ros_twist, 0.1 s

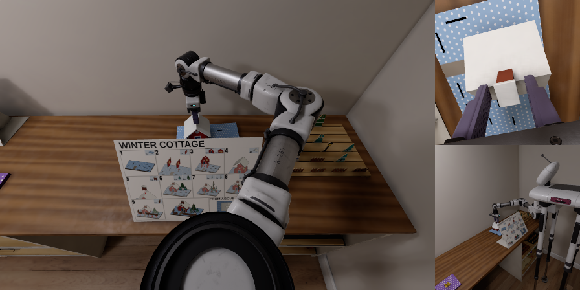R 795 88 136, 0 -1 -100, 100 9 0, 40. Base. Head 0 53. Camera 244 0 665, 61 0 -80, 0 -100 0

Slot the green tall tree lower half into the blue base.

twist: {linear: {x: 0.000, y: 0.000, z: 0.105}, angular: {x: 0.00, y: 0.00, z: 0.00}}
gripper: {position: 0.040}
cmd_vel: {linear: {x: 0.000, y: 0.000}, angular: {z: 0.00}}
head: {pan: 0.00, tilt: 0.00}
